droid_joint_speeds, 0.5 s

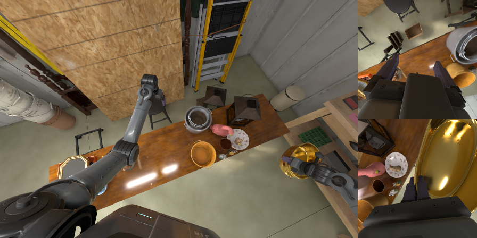R joints 8 74 -38 77 -37 -2 -87, 425 -596 1053, 38 5 -92, -22 -96 -14, 9. L joints 25 1 1 75 5 -100 -6, 572 267 1106, 0 0 -100, 0 -100 0, 94. Torso joints 731. Base. Camera 214 15 1839, 35 10 -93, 26 -96 0

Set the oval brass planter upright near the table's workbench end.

[0.15, -0.08, -0.14, -0.27, 0.00, -0.09, -0.53, 1.00, 0.00, 0.00, 0.00, 0.00, 0.00, 0.00, 0.00, 0.00, 0.000, 0.000, 0.000, 0.000]
